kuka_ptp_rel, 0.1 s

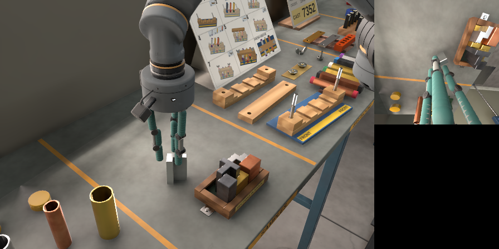R joints 2 -26 41 101 -11 43 62, 569 151 78, 0 0 -100, -76 -65 0, 34. Torso joints 818. Base. Camera 275 632 567, 38 -71 -59, -88 -47 0

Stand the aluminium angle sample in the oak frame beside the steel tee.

PTP_REL {A1 -0.03, A2 0.04, A3 0.05, A4 -0.13, A5 -0.06, A6 0.15, A7 -0.06}
GRIP(0.2)
